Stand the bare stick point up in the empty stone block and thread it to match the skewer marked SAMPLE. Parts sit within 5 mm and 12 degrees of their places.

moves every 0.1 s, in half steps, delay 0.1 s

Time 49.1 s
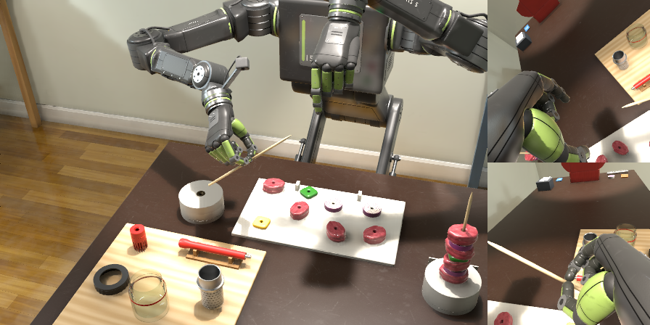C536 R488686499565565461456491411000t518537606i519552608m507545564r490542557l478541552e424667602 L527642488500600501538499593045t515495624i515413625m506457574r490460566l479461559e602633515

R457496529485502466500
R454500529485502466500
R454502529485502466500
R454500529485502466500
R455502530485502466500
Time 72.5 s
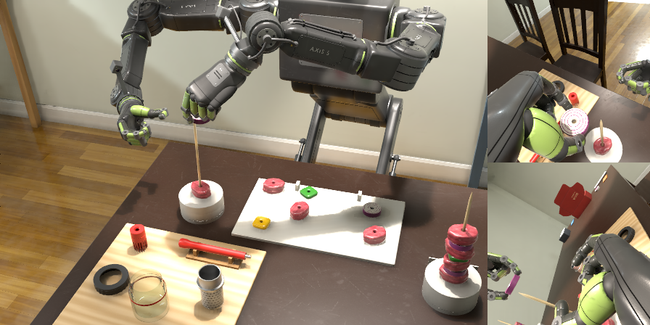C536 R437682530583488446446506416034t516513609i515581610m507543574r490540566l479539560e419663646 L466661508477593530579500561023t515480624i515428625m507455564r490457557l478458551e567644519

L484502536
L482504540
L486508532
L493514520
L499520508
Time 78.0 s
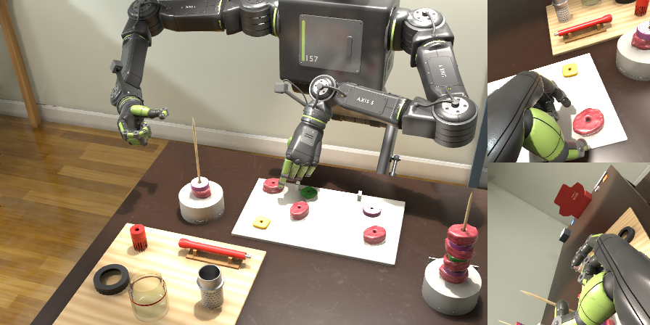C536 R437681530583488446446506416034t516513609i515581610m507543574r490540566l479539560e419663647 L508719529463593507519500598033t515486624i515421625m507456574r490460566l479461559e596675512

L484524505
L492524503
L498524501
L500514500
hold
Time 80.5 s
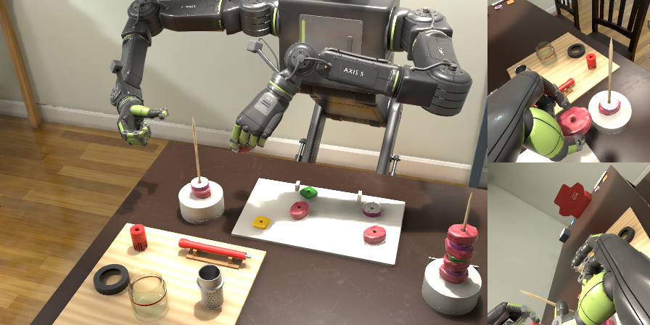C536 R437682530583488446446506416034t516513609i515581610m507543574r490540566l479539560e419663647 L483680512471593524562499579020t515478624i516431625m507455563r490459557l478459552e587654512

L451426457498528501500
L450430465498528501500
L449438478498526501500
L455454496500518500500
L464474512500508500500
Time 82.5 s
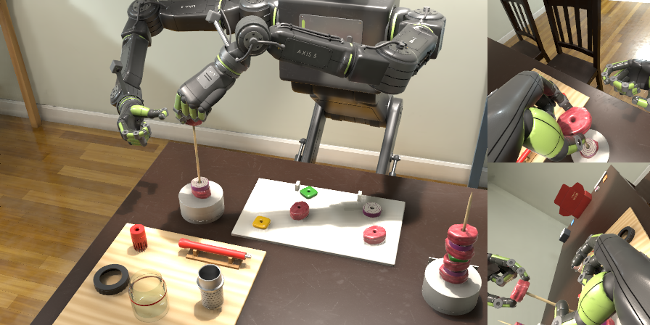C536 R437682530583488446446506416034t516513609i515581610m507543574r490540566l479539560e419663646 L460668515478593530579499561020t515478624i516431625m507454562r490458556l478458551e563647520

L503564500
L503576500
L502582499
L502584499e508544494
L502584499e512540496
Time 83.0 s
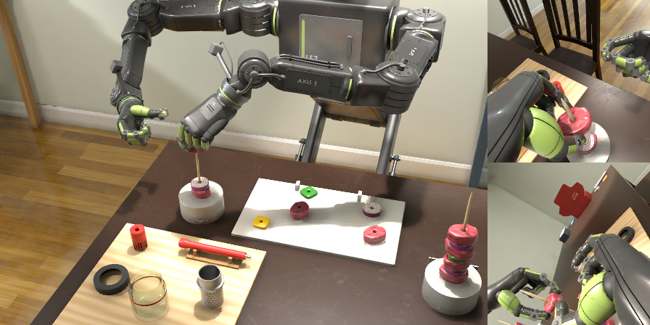C536 R437682530583488446446506416034t516513609i515581610m507543574r490540566l479539560e419663646 L460688515478593530579499561020t515478624i516431625m507454562r490458556l478458551e565659518

L500582500e504540499
L501574502e506540501
L501560502500500503500e503532500
L502544499e503522500
L502528499
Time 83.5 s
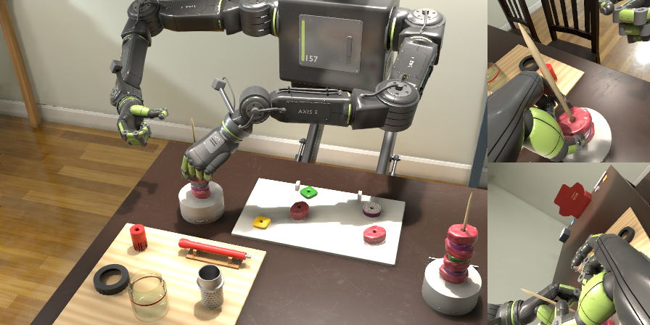C536 R437682530583488446446506416034t516513609i515581610m507543574r490540566l479539560e419663647 L460706515477593530579500561020t515478624i516431625m507454562r490458556l478458551e567668518

L503512500500500500500t502485497i501513497r500499500
hold
hold
hold
Lt500493499i501507499
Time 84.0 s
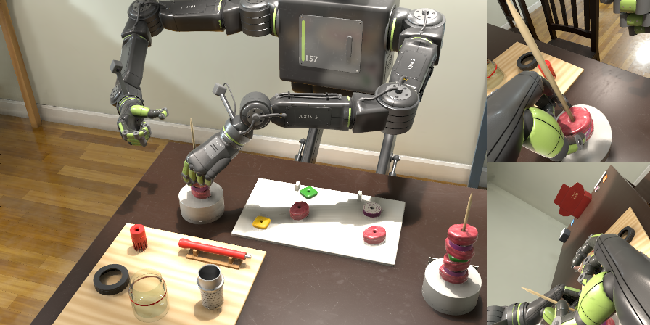C536 R437682530583488446446506416034t516513609i515581610m507543574r490540566l479539560e419663647 L460707515477593530579500561021t516478624i515431625m507454562r490457556l478458551e567669518

Lt499500500i501500500
Lt500502500i500498500
L501504502t500504500i500496500
Lt500508500i500491500m500501503r500501502l500501501
Lt499507500m500502507r500500504l501503503
Lt499503500m500502507r500501504l501502505
Li500499500m500501507r500502506
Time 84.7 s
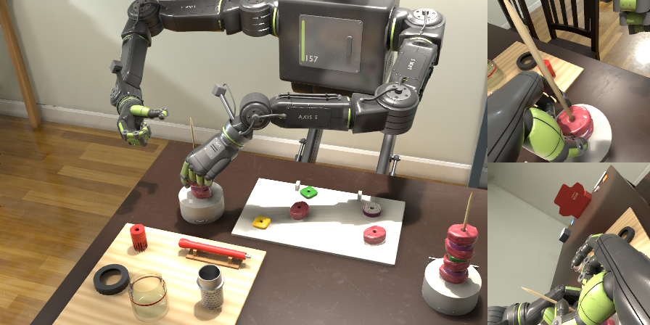C536 R437682530583488446446506416034t516513609i515581610m507543574r490540566l479539560e419663647 L460708515477593530579500561033t516486624i515421626m507456567r490458559l478461553e567669518

L510496490m500500505r500502505l500500502
L523492471r500501504l500500502
L544490458t500496500i500503500l500500504
L565490453t500491499i500508499m500500499r499500500l501500502
L584496469500502500500t500497500i500503500m500500501r500500501l500500502
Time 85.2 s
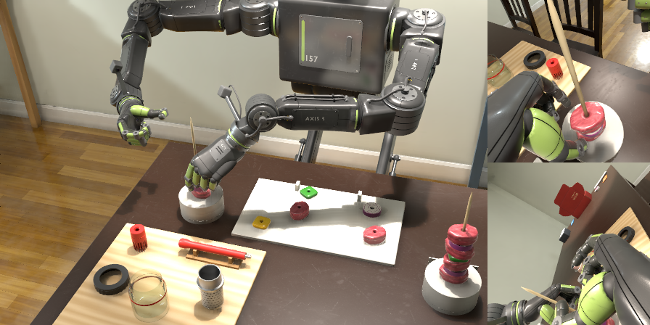C536 R437682530583488446446506416034t516513609i515581610m507543574r490540566l479539560e419663647 L466706508477593530579500561029t515484624i515422626m507457573r490460565l478461558e575669515

L594506496t500501500i500499500e593504479
L597516518500502500500l500500501e597504484
L599520527
L600522531502504499500
L597520531
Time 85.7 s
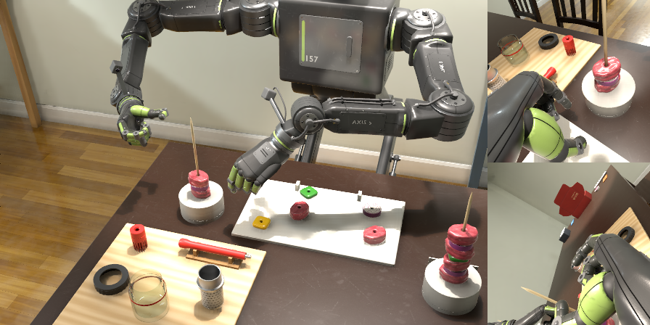C536 R437682530583488446446506416034t516513609i515581610m507543574r490540566l479539560e419664647 L491708509477593529580501560028t515483624i515423625m507457574r490460566l478461560e601672512

L597522531
L597522531502502499500
L593528529502504499500
L586536526e584504527
L571540522
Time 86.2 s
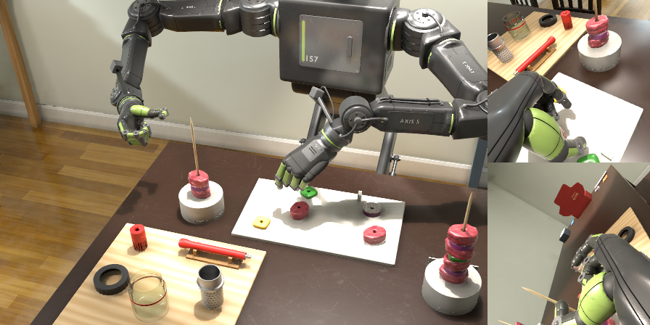C536 R437681530583488446446506416034t516513609i515581610m507543574r490540566l479539560e419663647 L517715517478593530581500558028t515483624i515423625m507457574r490460566l478461560e626674517

L549536513
L529528509
hold
hold
hold
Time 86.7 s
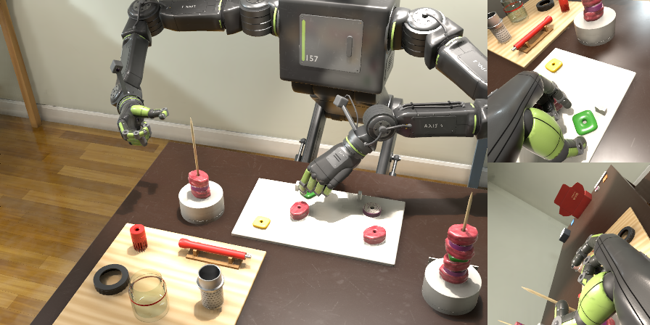C536 R437681530583488446446506416034t516513609i515581610m507543574r490540566l479539560e419663646 L526721520478593531581500558028t515483624i515423625m507457574r490460566l478461560e633676521

hold
L501502502
L500504503
L496508505
L495510506
L495508506
L498508507
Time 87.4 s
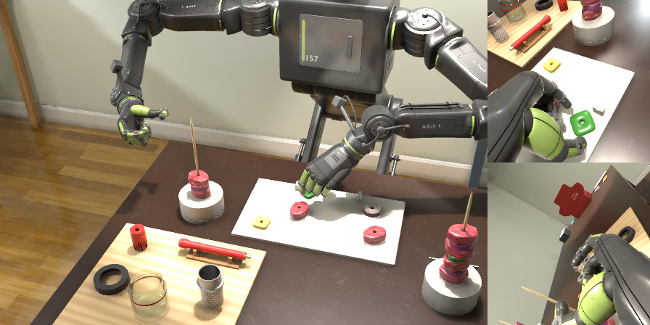C536 R437681530583488446446506416034t516513609i515581610m507543574r490540566l479539560e419663646 L525722521479593531581500558028t515483624i515423625m507457574r490460566l478461560e632677520

L498510507
L496510505
L498510504
L498510504
L498510504
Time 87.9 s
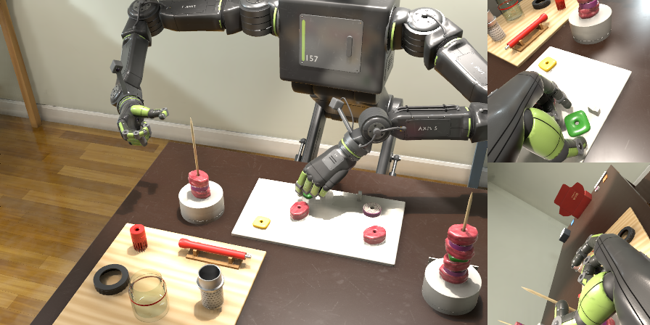C536 R437681530583488446446506416034t516513609i515581610m507543574r490540566l479539560e419663646 L524724522479593531581500558028t515483624i515423625m507457574r490460566l478461560e631678520

L500512503
L501512502
L500512500
L500512500
L501502502
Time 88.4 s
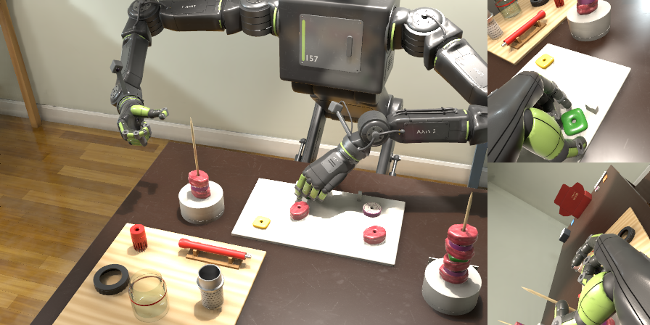C536 R437681530583488446446506416034t516513609i515581610m507543574r490540566l479539560e419663646 L524726523478593531581500558028t516484624i515424625m507457574r490460566l478461560e631680521

hold
hold
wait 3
L502502499t500496500i500503500
Lt500488500i500512500
Lt500488500
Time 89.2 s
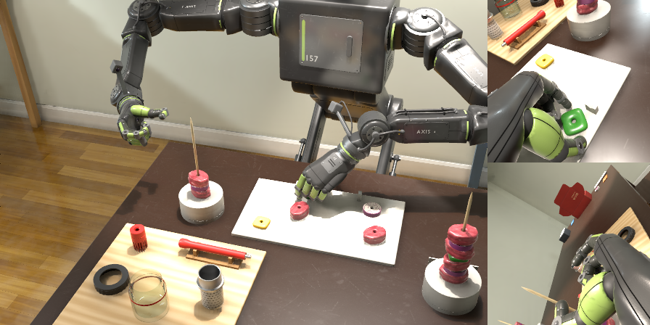C536 R437681530583488446446506416034t516513609i515581610m507543574r490540566l479539560e419663646 L524726523479593531581500558022t516479624i515427625m507457574r490460566l478461560e631680521

Lt500499500i500502500
Lt500496499i501505499m500500499r500500499l501500499
Lt500490497i501510497m500500497r500500497l501500497
L501500502t500491498i501509498
L501480502t500493499i500506499m500500497r500500497l501500497
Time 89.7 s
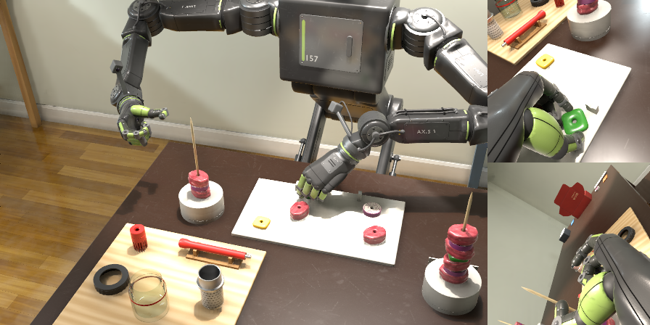C536 R437681530583488446446506416034t516513609i515581610m507543574r490540566l479539560e419663646 L524726523479593531581500558017t515476624i515431625m507457572r490460564l479461558e631679521

L500454500m500500497r500500497
L489428495m500500497r500500497l500500498
L475412489t500494499i501507499m500500497r500500497l500500498
L453412483498498501500
L436420477m500500497r500499498l500499499
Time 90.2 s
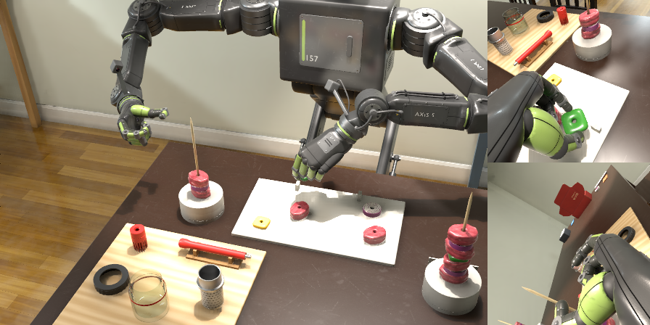C536 R437681530583488446446506416034t516513609i515581610m507543574r490540566l479539560e419663646 L518707521478593530581500559017t515475624i515430626m507456567r490460559l479461554e625672516

L428426473e418458473
L426428473e422454478
L426430473500498500500m500499500r499499499l500499499
L424430471
L424430471498498501500
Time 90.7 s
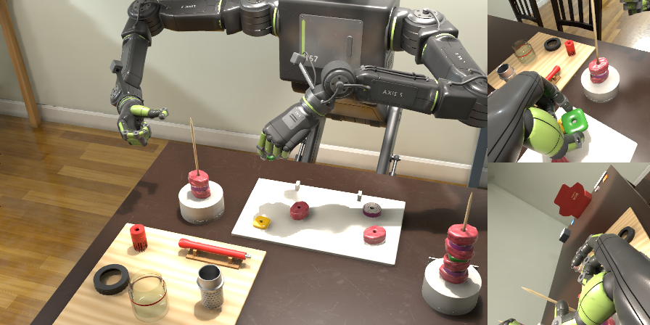C536 R437681530583488446446506416034t516513609i515581610m507543574r490540566l479539560e419663646 L498687513478593531581500559017t515475624i515430626m507456566r490459558l478459553e603661511

L424430474498498501500i501508498r500499500
L424430474t501492498i501509498m500500499
L426430473498498501500t501490498i501510498m500500498r500499499l500500499
L424432481t501491498i501508498l500499499
L422438492498498501500t501490498i502510498r500499498
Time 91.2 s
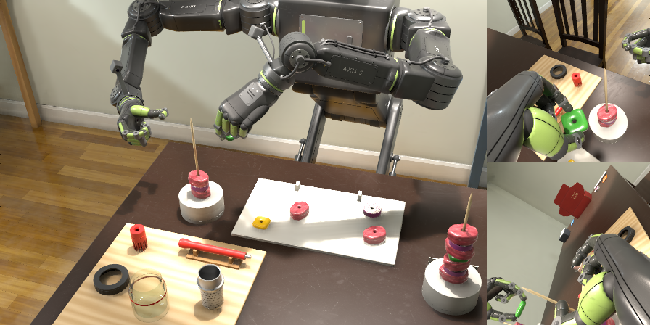C536 R437682530583488446446506416034t516513609i515581610m507543574r490540566l479539560e419663646 L477667506477593530580500560017t515475624i515431625m507455564r490457557l478459552e579649514

L436458507t501488497i502511497m500499499
L454478521t501487497i502512497
L479492518t501488497i501511497
L495498506t500493499i500507499l500500499
Lt500494499i500506499m500501500l501500500
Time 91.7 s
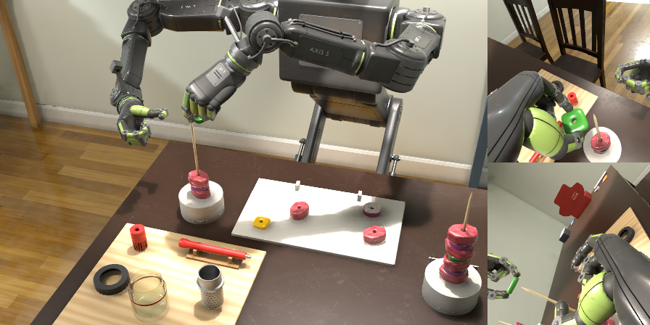C536 R437682530583488446446506416034t516513609i515581610m507543574r490540566l479539560e419663646 L466661509477593530580500560017t515475624i515431625m507455563r490457556l478458551e567645519

Lt501494499m500501501r500501501l501501501
L502500503
L491500511m500500501e492488506
L478502524
L474506529
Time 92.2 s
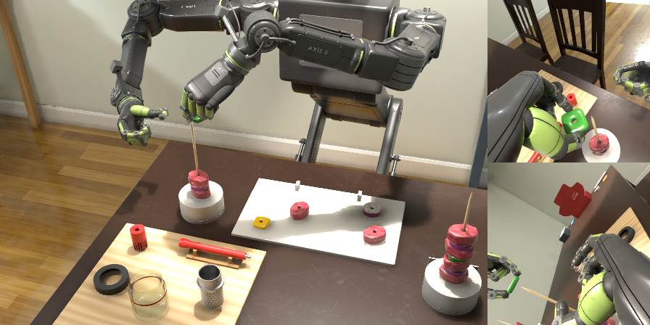C536 R437682530583488446446506416034t516513609i515581610m507543574r490540566l479539560e419663646 L463661511477593530580500560018t516476624i515430625m507455564r490458557l479459552e565643520

L479510523
L489516513
L498522504
L501526502
L504528502
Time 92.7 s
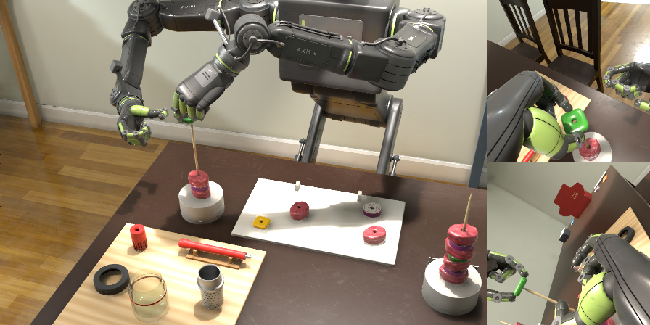C536 R437682530583488446446506416034t516513609i515581610m507543574r490540566l479539560e419663646 L459666514477593529580501560018t516476624i515430625m507455564r490458557l479459552e563645521

L504542502
L504560502
L504574502
L504580502e513536491
L504582502
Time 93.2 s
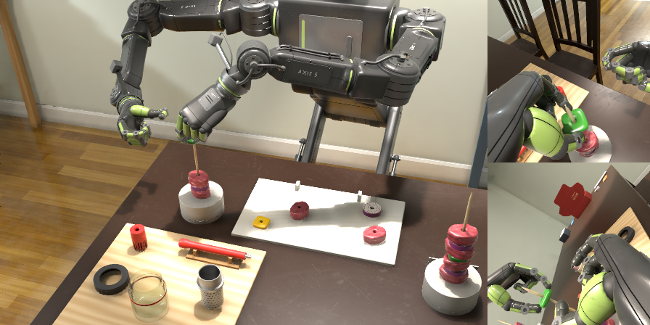C536 R437682530583488446446506416034t516513609i515581610m507543574r490540566l479539560e419663646 L460682514477593529580500561018t516476624i515430625m507455564r490458557l479459552e565654518

L504584502t499494499m500500501r500500501l500500501
L502578503
L502564503
L504548502
L504532502
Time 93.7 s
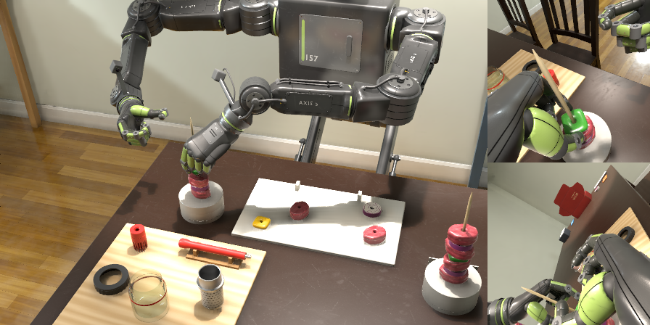C536 R437682530583488446446506416034t516513609i515581610m507543574r490540566l479539560e419663646 L460701515477593529580500561018t515476624i515431625m507455565r490458558l478459553e567665518

L503516500
hold
Lt501492498i501508498
Lt501490498i502509498m500500499r500500499l500500499
Lt501491498
Lt500496500i500503500
Lt499501500i499499500m500500501r500500501l500500501
Lt499503500i499497500m500500501r500500501
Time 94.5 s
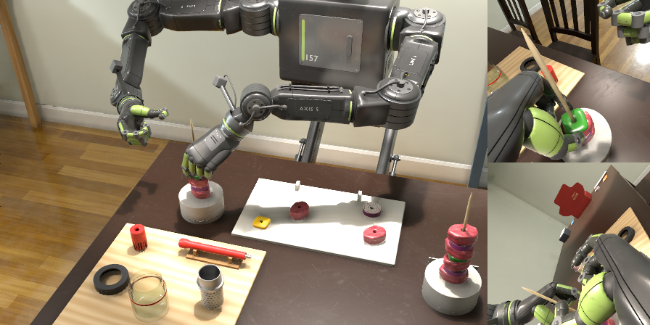C536 R437682530583488446446506416034t516513609i515581610m507543574r490540566l479539560e419663646 L460702515477593529580501561019t515476624i515430626m507455564r490458558l478459552e567666518

Lt500505500i500495500
Lt500507500i500493500m500501503r500500502l500500502
Lt500505500i500495500m500501505l500500503
Li500498500m499500506l501502504
L503500500m499500505r500500502
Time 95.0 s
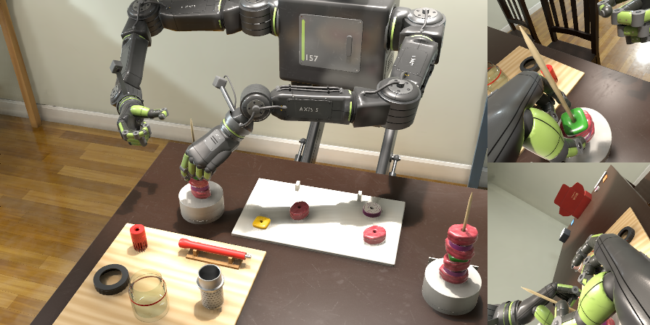C536 R437682530583488446446506416034t516513609i515581610m507543574r490540566l479539560e419663646 L460703515477593529580500561029t514483624i515423626m507456570r490458560l478460556e567666518

L514496485501496502500m500500504l500500502
L530490466501494502500t500502500i500498500r500500502l500500502
L551488451500490500500r500500502e549488482
L567488443500484500500e561484478
L579496452500476500500r500500502l501500501
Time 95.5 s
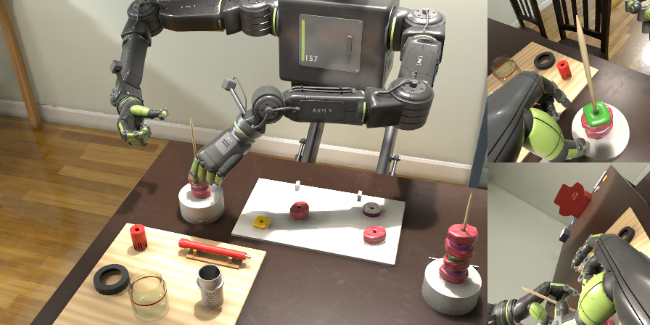C536 R437682530583488446446506416034t516513609i515581610m507543574r490540566l479539560e419664646 L470700505474593528574501567031t514485624i515421625m507456574r490458563l478461559e577664514

L585506467500468500500
L589514479500464500500r500501501
L593514484502464499500r500501501
L593514484502464499500
L591514485502464499500r500501501e572498500
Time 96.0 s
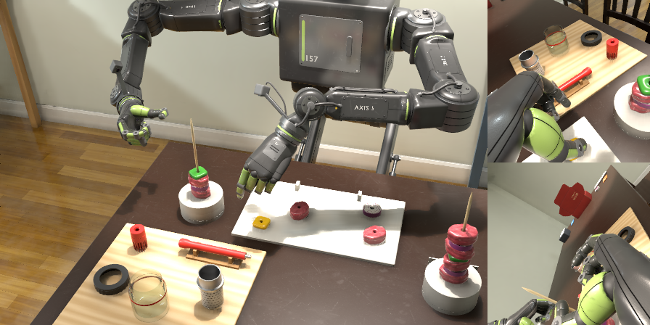C536 R437681530583488446446506416034t516513609i515581610m507543574r490540566l479539560e419663647 L494703498467593518549501587032t514485624i515421625m507456574r490459565l479461560e599665511

L591516485500462500500e570498504
L593516484500464500500
L593516484502464499500
L590514484502464499500
L590514484500464497500
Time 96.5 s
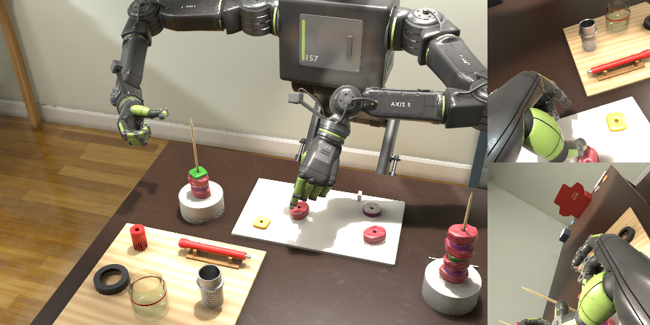C536 R437681530583488446446506416034t516513609i515581610m507543574r490540566l479539560e419663646 L516706494462592507519500598032t514485624i515421625m507456574r490460566l479461560e614666513

L590516484500462497500e558496515
L590516484500462500500
L590514484500464500500
L590516484502464499500
L587518486502464499500
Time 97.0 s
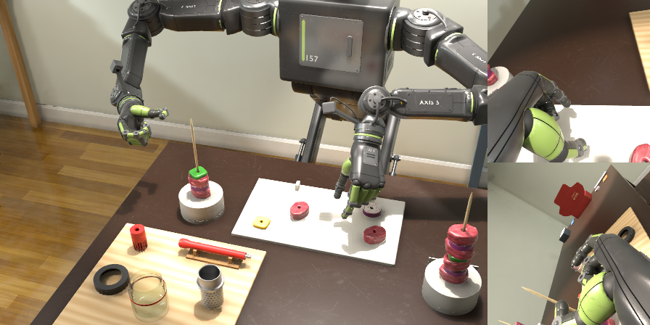C536 R437681530583488446446506416034t516513609i515581610m507543574r490540566l479539560e419663646 L543710489463592493481500598032t514485624i515421625m507456574r490460566l479461560e633668519

L582526487502470499500
L577534486502476499500e547504527
L561538488500486500500e538498524
L543534491e531502522
L524522495
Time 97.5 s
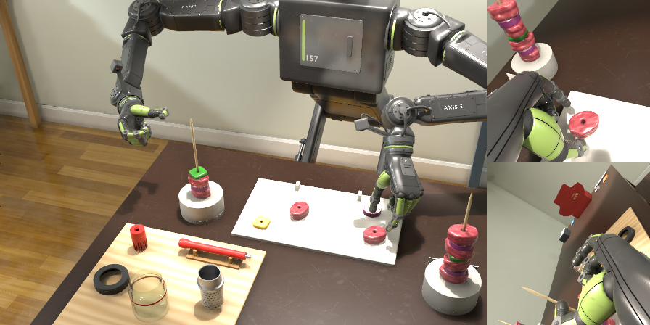C536 R437681530583488446446506416034t516513609i515581610m507543574r490540566l479539560e419663646 L561718485464592487463499593032t514485624i515421625m507456574r490460566l479461560e644669526

hold
hold
hold
L487510499499500498500
L475518496
L474522494
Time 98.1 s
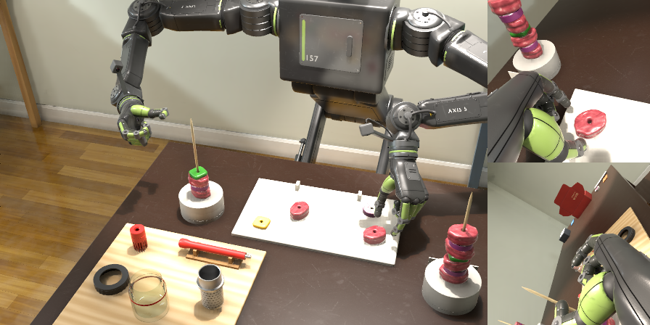C536 R437681530583488446446506416034t516513609i515581610m507543574r490540566l479539560e419663646 L560720485465593486464500593032t514485624i515421625m507456574r490460566l479461560e642670525

L482524496
L492524499
L496522501
L498516501
L500506500
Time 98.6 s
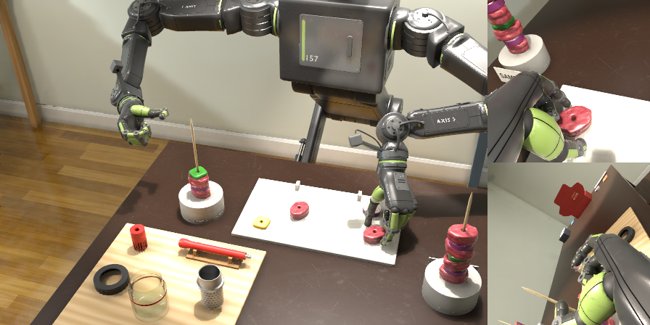C536 R437681530583488446446506416034t516513609i515581610m507543574r490540566l479539560e419663646 L556726484465593486464500593032t514485624i515421625m507456574r490460566l479461560e639673523

hold
Lt501494500i501506500
Lt501488500i501512500
Lt500488500i500512500
Lt500497499i500504499
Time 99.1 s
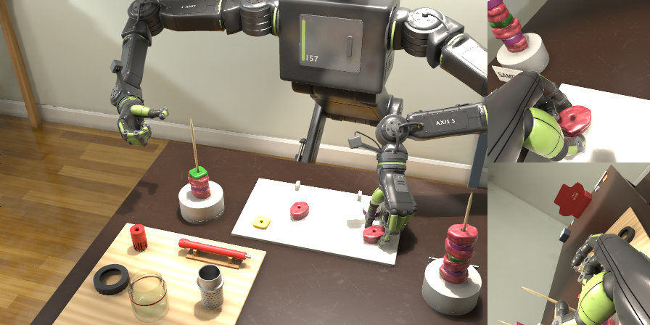C536 R437681530583488446446506416034t516513609i515581610m507543574r490540566l479539560e419663646 L556726484465593486464500593021t515478625i515428626m507456574r490460566l479461560e639673523

Lt501493498i501508498m500500497r500500498l500500498
Lt501487497i502513497r500500497
L500498500m500500497l501500497
L500478500500506500500t501485497i502514497m500500497r500500497
L497452500500512500500t501485497m500500497r500500497l501500498
L488430501500520500500i501514497m500500497r500500497l500500498e507460500
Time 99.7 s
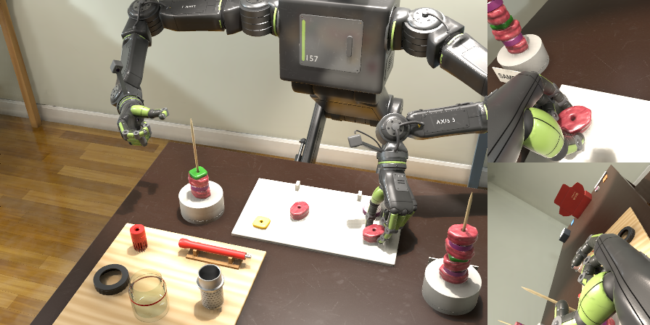C536 R437681530583488446446506416034t516513609i515581610m507543574r490540566l479539560e419663646 L556724484465593487465500594020t515478624i515429625m507456570r490460562l479461557e640672524

L472420506500528500500m500500497r500500497l500500498
L447426512500532500500
L428440513500534500500m500500497r500499497l500499498
L416448514500534500500
L413450517500534500500
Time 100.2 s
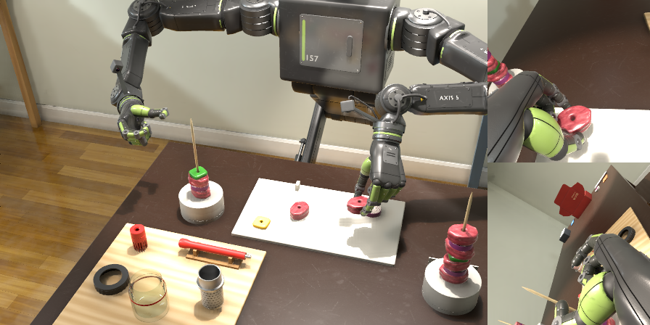C536 R437681530583488446446506416034t516513609i515581610m507543574r490540566l479539560e419663646 L543703487463593497493500600019t515477624i515430625m507456565r491459558l479460553e634663519

L414450518500534500500m500499498r499499499l500499498
L416450517500534500500e439472475
L413450517500534500500e436468480
L413452517500534500500r500498499
L414452518501534502500
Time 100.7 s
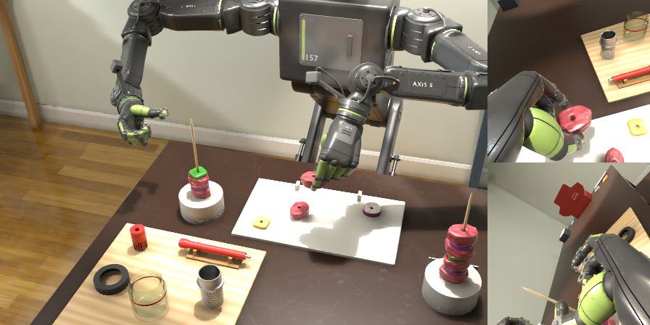C536 R437682530583488446446506416034t516513609i515581610m507543574r490540566l479539560e419663646 L519689491465593510525500597020t515477624i515430625m507455563r490458556l478459551e616657513

L416450517500534503500
L413450517498534501500
L413450517500534500500
L413450517500534500500e418472503
L414452518498534501500e414470508
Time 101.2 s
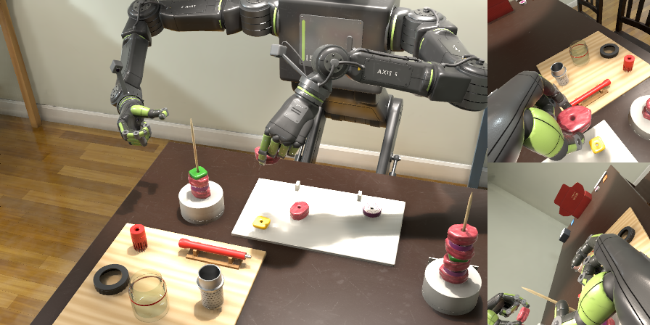C536 R437682530583488446446506416034t516513609i515581610m507543574r490540566l479539560e419663646 L495676496470593521555499584020t515477624i515430625m507455563r490457556l478459551e595651511

L414452518500534503500
L418454520500532503500
L424462526500528500500
L431468531498522501500
L449480532498512501500
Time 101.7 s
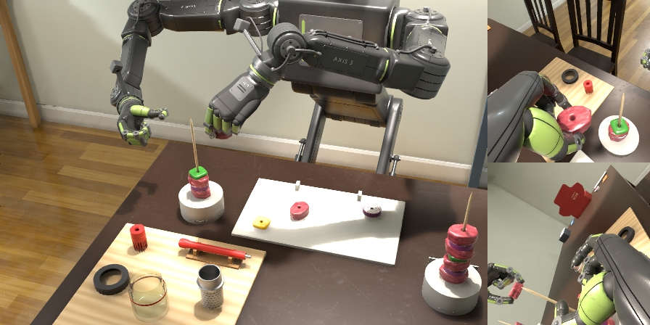C536 R437682530583488446446506416034t516513609i515581610m507543574r490540566l479539560e419663646 L472663502477593529577499564020t515477624i515430625m507455563r490457556l478459551e571645517

L467492529
L485498516
L496500505
hold
hold
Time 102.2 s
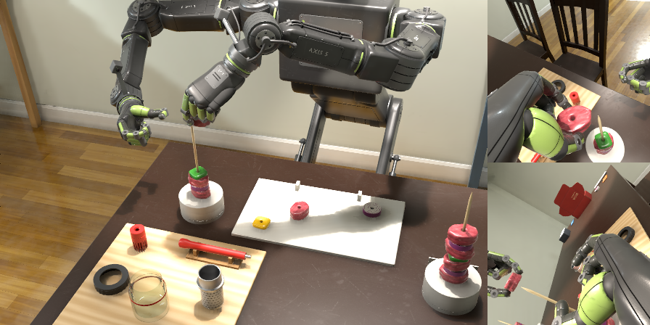C536 R437682530583488446446506416034t516513609i515581610m507543574r490540566l479539560e419663646 L465661507478593530579499561020t515477624i515430625m507455563r490457556l478459551e566644519

hold
hold
hold
L506500501
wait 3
L490500517t500486497
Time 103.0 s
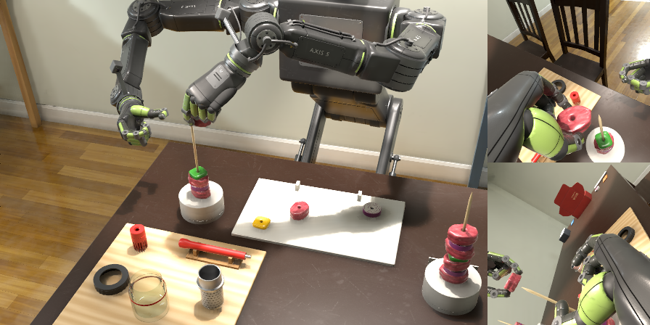C536 R437682530583488446446506416034t516513609i515581610m507543574r490540566l479539560e419663646 L466661507478593530579499561020t515477624i515430625m507455563r490457556l478459551e567644519

L478500531
L474502536e479488513
L478504531e484484512
L489510518e492490506
L498520507
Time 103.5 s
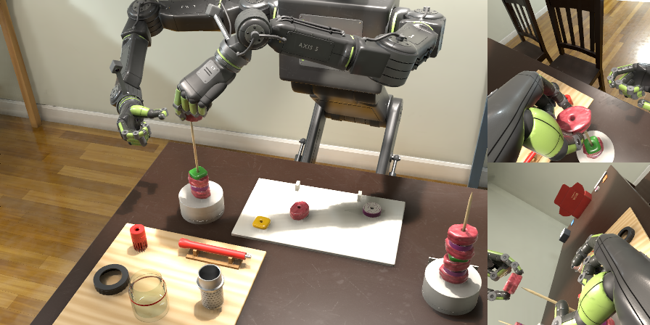C536 R437682530583488446446506416034t516513609i515581610m507543574r490540566l479539560e419663646 L460662514478593529579499561020t514477624i515430625m507455563r490457556l478459551e562642522

L501524502
L504528502
L504538502
L504552502
L504568502
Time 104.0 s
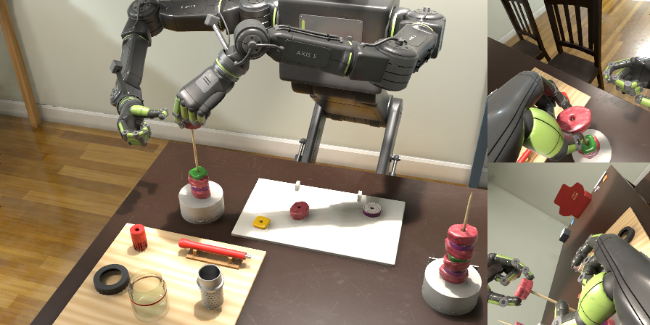C536 R437682530583488446446506416034t516513609i515581610m507543574r490540566l479539560e419663646 L460670514478593529579499561020t514477624i514430625m507455563r490457556l478459551e564647520

L502578503
L502582503e511540492
L504582502501500502500e514538492
L505574504
L504562505
